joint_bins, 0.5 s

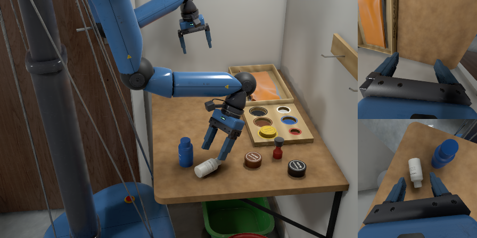R joints 6 4 81 -17 -111 -34, 344 -308 64, -47 -23 -85, -43 90 0, 63. L joints 5 -4 115 3 -101 77, 437 235 174, 17 -3 -98, -97 15 -18, 93. Torso joints 778. Base. Camera 32 -1314 862, 17 82 -54, 97 -22 -4

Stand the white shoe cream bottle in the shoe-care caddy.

127 133 113 123 127 128 170 128 128 128 128 128 128 253 128 128 128 128
